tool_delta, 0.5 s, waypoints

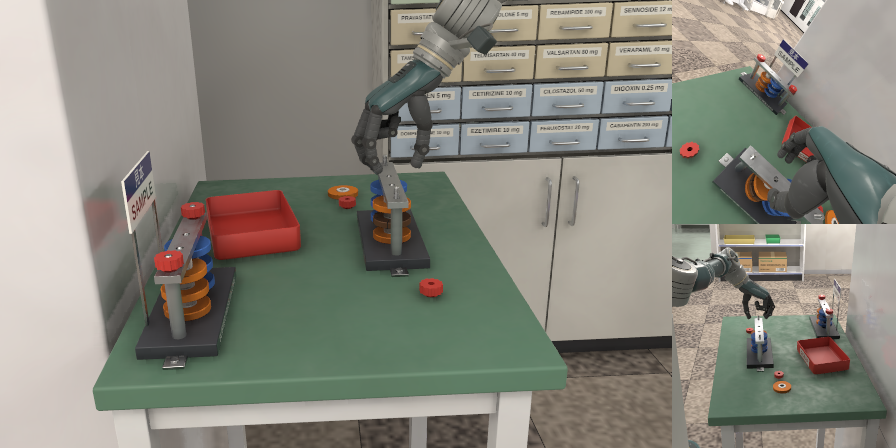R 77 268 907, 1 100 0, -98 1 -19, 44, tips 15 17 124, 24 76 125, 7 76 126, -10 40 66, -21 40 59. Camera 406, -1 37 93, 100 3 0

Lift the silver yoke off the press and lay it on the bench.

R466501517500499519501t500500500i500500500m500500500r500500500l500499501
